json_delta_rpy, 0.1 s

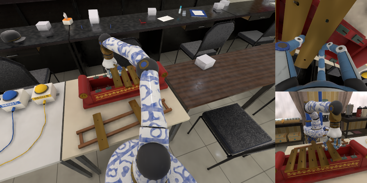R 646 -146 163, 0 2 -100, 31 95 2, 31, tips 0 -53 146, 6 6 143, -6 6 143. Base. Camera 5 104 754, 53 -39 -75, -59 -81 0

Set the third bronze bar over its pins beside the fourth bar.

{"arm": {"position": {"x": 0.0, "y": 0.3, "z": -0.2}, "grip": 0.11}}
